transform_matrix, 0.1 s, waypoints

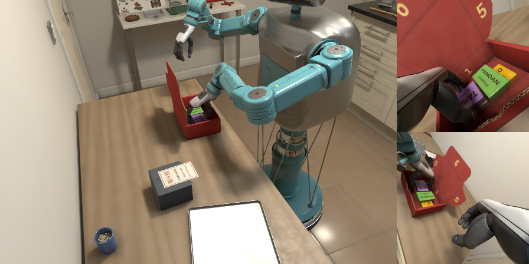R 430 -291 201, 0 0 -100, 90 43 0, 27, tips 15 26 125, 21 68 126, 4 68 125. L 470 -12 45, 2 0 -100, -100 2 -2, 58, tips 15 -10 124, 21 -83 125, 4 -83 125. Base. Camera 763 948 769, -22 -75 -62, -94 33 -6
right matrix: -0.428 0.904 -0.005 0.430 0.904 0.428 0.001 -0.291 0.003 -0.004 -1.000 0.201; gripper: 0.027; thumb: 0.015 0.026 0.125; index: 0.021 0.068 0.126; middle: 0.004 0.068 0.125
left matrix: -0.018 -1.000 0.019 0.470 -1.000 0.018 -0.003 -0.012 0.003 -0.019 -1.000 0.045; gripper: 0.058; thumb: 0.015 -0.010 0.124; index: 0.021 -0.083 0.125; middle: 0.004 -0.083 0.125
base: 0.000 0.000 0.000

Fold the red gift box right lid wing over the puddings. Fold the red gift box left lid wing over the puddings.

right matrix: -0.436 0.900 -0.004 0.429 0.900 0.436 0.003 -0.290 0.005 -0.003 -1.000 0.201; gripper: 0.026; index: 0.021 0.068 0.125; middle: 0.004 0.067 0.125
left matrix: -0.018 -1.000 0.018 0.463 -1.000 0.018 -0.004 0.001 0.004 -0.018 -1.000 0.115; gripper: 0.036; thumb: 0.015 -0.023 0.124; index: 0.021 -0.071 0.125; middle: 0.004 -0.071 0.125
base: 0.000 0.000 -0.001
